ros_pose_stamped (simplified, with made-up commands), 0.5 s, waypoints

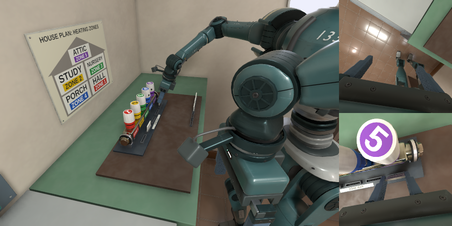R 475 -398 73, 32 -9 -94, -27 -96 0, 45. L 370 270 236, 0 0 -100, 0 -100 0, 110. Base. Camera 488 437 520, -6 -84 -54, -100 7 0
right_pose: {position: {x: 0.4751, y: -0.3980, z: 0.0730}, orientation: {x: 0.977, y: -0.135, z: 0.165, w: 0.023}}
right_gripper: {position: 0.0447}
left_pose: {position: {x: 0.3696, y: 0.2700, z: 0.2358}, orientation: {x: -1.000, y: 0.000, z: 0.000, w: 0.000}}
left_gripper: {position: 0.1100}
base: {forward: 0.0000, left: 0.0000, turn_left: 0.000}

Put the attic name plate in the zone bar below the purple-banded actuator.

right_pose: {position: {x: 0.4732, y: -0.3980, z: 0.0534}, orientation: {x: 0.977, y: -0.135, z: 0.165, w: 0.023}}
right_gripper: {position: 0.0352}
base: {forward: 0.0000, left: -0.0001, turn_left: 0.000}
